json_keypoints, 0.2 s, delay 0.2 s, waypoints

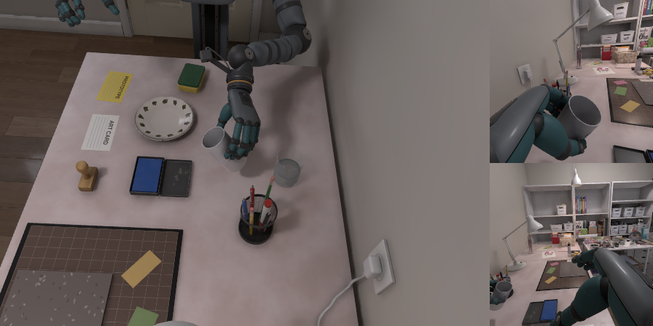R 444 -209 317, 54 55 -63, 84 -36 41, 96, tips 15 -12 123, 21 106 124, 4 106 125, -13 107 122, -28 104 102. L 658 84 133, 56 -36 -75, -79 -50 -35, 52, tips 16 -13 124, 21 -80 126, 4 -80 125, -12 -80 122, -27 -77 109. Camera 1181 99 821, -57 4 -82, -2 100 6
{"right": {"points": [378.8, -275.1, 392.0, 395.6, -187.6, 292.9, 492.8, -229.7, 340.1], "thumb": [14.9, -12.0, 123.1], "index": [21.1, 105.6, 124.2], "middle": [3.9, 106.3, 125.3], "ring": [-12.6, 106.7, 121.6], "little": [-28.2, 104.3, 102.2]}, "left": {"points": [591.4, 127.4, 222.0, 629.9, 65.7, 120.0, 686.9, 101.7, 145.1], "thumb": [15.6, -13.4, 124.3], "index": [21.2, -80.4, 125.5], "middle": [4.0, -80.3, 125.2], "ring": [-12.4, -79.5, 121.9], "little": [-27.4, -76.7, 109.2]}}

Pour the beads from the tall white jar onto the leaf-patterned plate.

{"right": {"points": [378.3, -275.1, 392.4, 395.2, -187.7, 293.2, 492.4, -229.7, 340.6]}, "left": {"points": [571.7, 94.7, 236.8, 596.0, 48.3, 125.0, 648.6, 61.6, 146.0], "thumb": [16.5, -33.7, 121.4], "index": [21.0, -68.0, 123.5], "middle": [4.2, -73.9, 123.7], "ring": [-12.3, -76.5, 121.6], "little": [-27.4, -76.5, 109.2]}}
